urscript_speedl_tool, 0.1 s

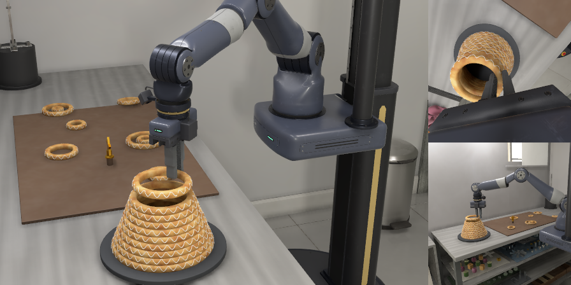R -81 563 1179, 0 100 0, 47 0 88, 15. Base. Camera 725, 0 39 92, 100 0 0

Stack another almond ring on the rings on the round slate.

speedl(in_tool([0.002, -0.003, 0.011, 0.00, 0.00, 0.00]), a=5)
rq_move(255)
set_base([0.000, 0.000, 0.00])
